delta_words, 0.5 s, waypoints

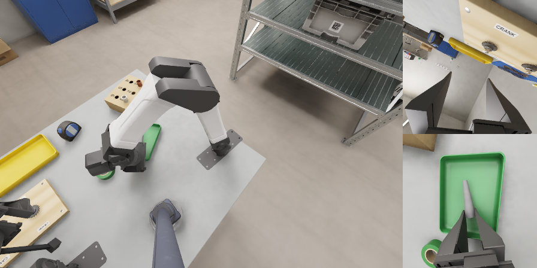R -238 607 298, -14 92 36, 99 13 4, 21. L -508 522 54, -59 39 71, -67 26 -70, 75. Camera 1479, 0 87 50, 100 0 0

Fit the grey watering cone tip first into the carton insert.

R left 4 up 61 away 19 tipnear 8 cw 10 tipleft 10 close 10
